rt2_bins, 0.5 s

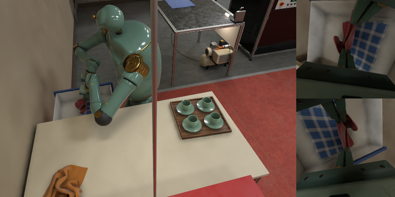R 374 -87 806, 44 7 -90, 89 -16 42, 3. L 399 2 802, 36 -29 -89, -90 15 -41, 3. Base. Camera 399 1112 1774, -27 -67 -69, -92 40 -2

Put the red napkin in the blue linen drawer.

0 111 131 108 131 144 128 255 110 131 108 131 143 129 255 128 128 128
